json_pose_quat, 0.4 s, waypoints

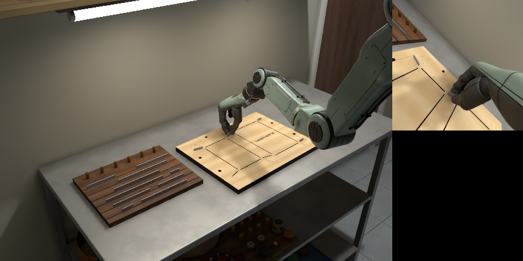R 702 -72 42, 0 -1 -100, 96 27 0, 0, tips 19 47 148, 31 63 150, 8 64 149, -14 51 68. Camera -299 771 798, 71 -49 -50, -57 -82 -1
{"arm": {"position": [0.702, -0.072, 0.042], "rotation": [0.006, 0.602, 0.798, -0.005], "gripper": 0.000, "thumb": [0.019, 0.047, 0.148], "index": [0.031, 0.063, 0.150], "middle": [0.008, 0.064, 0.149], "ring": [-0.014, 0.051, 0.068]}}

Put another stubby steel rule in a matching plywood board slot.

{"arm": {"position": [0.703, -0.073, 0.037], "rotation": [0.001, 0.602, 0.798, -0.001], "thumb": [0.019, 0.045, 0.148], "index": [0.031, 0.064, 0.150], "middle": [0.008, 0.065, 0.149]}}
